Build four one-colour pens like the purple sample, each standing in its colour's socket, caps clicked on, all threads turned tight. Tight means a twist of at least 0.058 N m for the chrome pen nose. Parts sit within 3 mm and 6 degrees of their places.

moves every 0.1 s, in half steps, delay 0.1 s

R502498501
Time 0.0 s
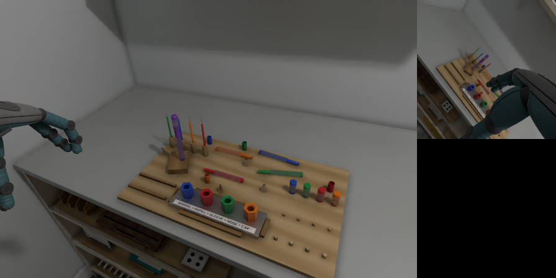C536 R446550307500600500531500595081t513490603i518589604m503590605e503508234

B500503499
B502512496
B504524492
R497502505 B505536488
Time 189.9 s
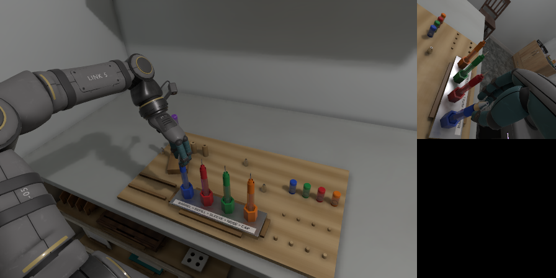C536 R476598367501600501571500429018t513524605i520555606m506555605e423536310

R504498498500376500500
R504498498500376500500
R503500501499378498500
R503502501499378498500
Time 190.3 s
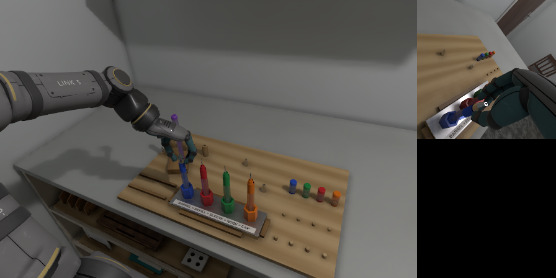C536 R476598367500600501600500492018t513524605i520555606m506555605e427527294

R501502502499378498500
R500502500500382500500
R501500502500386500500
R504498503502396499500
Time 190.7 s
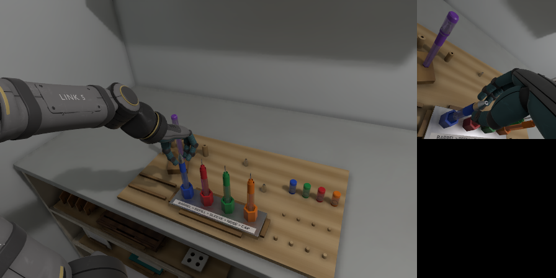C536 R476598366500600500569500572018t513524605i520555606m506555605e442520275

R505498502501402497500
R505498502501406497500
R504500500499406498500
R505500502500406500500
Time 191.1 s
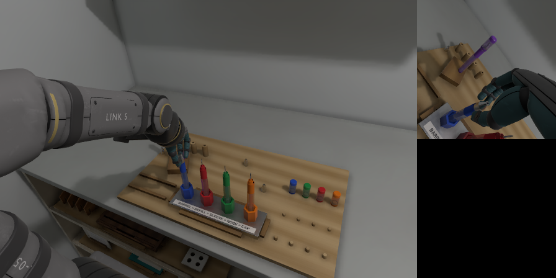C536 R476598366500600500520500598018t513524605i520555606m506555605e454519272

R504498503500398500500
R504498503502386499500
R504498503502378499500
R504498503502376499500
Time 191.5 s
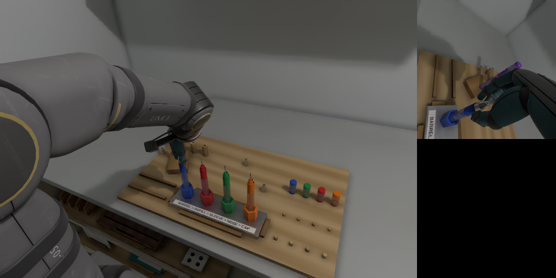C536 R477598367500600500447500585018t513524605i520555606m506555605e462518285

R501500502502376499500
R500500500500376500500
R500500500500376500500
R500500500498376501500
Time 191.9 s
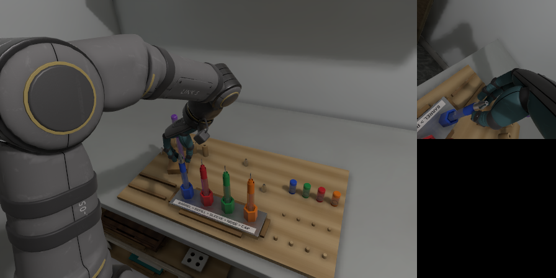C536 R477598367501600501405501530018t513524605i520555606m506555605e463522301

R500500500498376501500
R500500500500378500500
R500500500500410500500
R500500500500454500500
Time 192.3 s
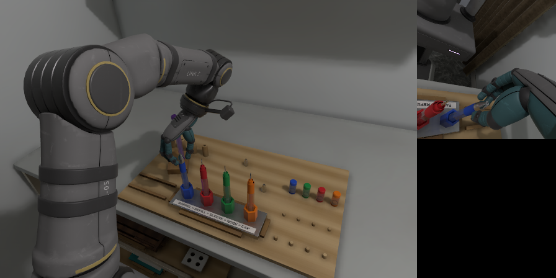C536 R477598367500600501413500451018t513524605i520555606m506555605e464529316

hold
hold
R502498499500500500500t500502500i500497500m500499500
Rt500506500i500493500m500495500
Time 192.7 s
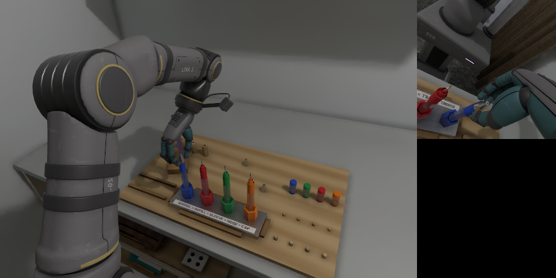C536 R476598367500600501424500435018t513524605i520555606m506555605e464530318

hold
R502500499t500506500i500493500m500495500
Ri500494500m500494500
Rt500500499i500498499m500494500
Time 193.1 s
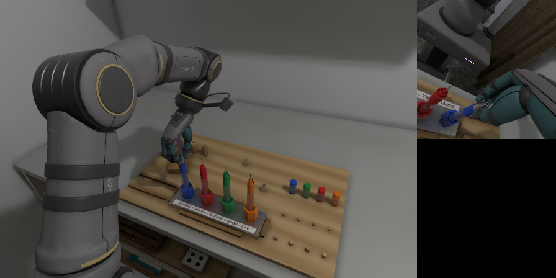C536 R476598367500600501424500435008t513529605i520549606m506550606e464530318

Rt500506498i499495498m499498499
Rt501514495i498494497m499497497
R502500499500502500500t502516495i499494498m499497497
R502500499500532500500
